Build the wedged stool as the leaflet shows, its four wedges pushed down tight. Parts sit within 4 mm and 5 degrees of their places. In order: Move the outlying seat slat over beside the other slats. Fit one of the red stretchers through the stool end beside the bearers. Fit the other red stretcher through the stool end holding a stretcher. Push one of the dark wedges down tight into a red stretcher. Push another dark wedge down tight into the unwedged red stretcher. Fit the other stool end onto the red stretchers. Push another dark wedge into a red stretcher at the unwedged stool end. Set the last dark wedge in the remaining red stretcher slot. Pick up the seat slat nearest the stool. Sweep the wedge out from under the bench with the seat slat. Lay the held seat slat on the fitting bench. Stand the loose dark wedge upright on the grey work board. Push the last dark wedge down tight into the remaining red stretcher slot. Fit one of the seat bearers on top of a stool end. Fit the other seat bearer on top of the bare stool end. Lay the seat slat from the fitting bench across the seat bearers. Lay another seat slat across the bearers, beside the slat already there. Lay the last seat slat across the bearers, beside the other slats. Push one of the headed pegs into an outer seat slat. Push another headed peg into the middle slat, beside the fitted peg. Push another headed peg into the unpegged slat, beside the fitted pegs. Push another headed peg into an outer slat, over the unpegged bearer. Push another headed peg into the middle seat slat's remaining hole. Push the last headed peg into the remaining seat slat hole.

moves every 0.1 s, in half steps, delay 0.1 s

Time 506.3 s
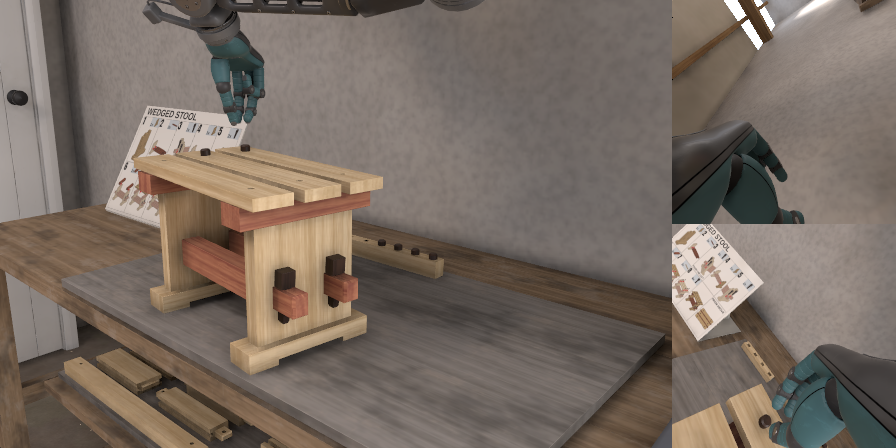C515 R466523513505600499538499592024t515528624i524566626m506567625r490541563e540471452 L522356569570500571437547562022t516479624i515428625m507457574r490460566e382357547

R594520555500520500500
R594532553500518500500
R588546551500516498500
R582558549500514498500e534494522
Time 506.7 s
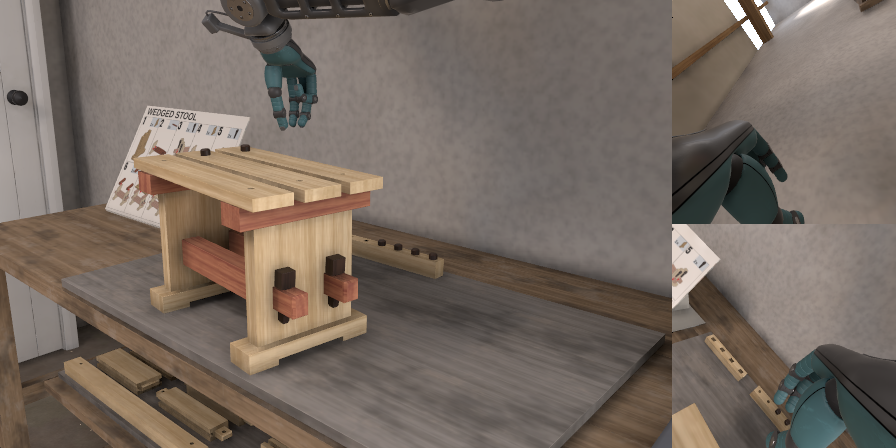C515 R486528524505600498550500587029t515525624i524568625m506569625r490540566e549469454 L522356569570500571437547562022t516479624i515428625m507457574r490460566e382357547

R576570544500514500500e526498524
R574576542500514500500e518500522
R568580538500512500500e508504522
R566582538500512500500e504506526
